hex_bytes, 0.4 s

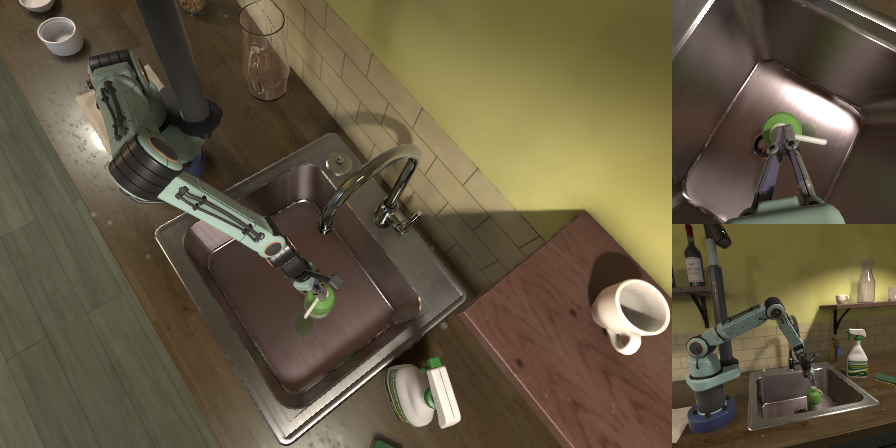R 52 837 174, 42 89 -18, -18 -11 -98, 0. Camera 847, 9 92 37, 99 -10 0

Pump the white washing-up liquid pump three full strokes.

87E8326B9800800800FFF
